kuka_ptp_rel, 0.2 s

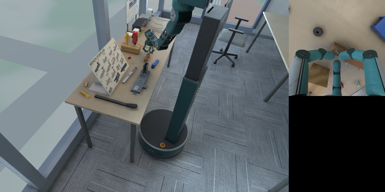R joints 38 25 64 -28 -59 -133, 441 -336 50, 0 0 -100, -23 97 0, 13, tips 0 -15 136, 12 7 136, -13 7 136. Torso joints 763. Base. Camera -261 1054 1024, 31 -62 -72, -86 -51 7

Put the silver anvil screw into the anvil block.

PTP_REL {A1 0.00, A2 0.06, A3 -0.14, A4 -0.01, A5 0.05, A6 0.03}
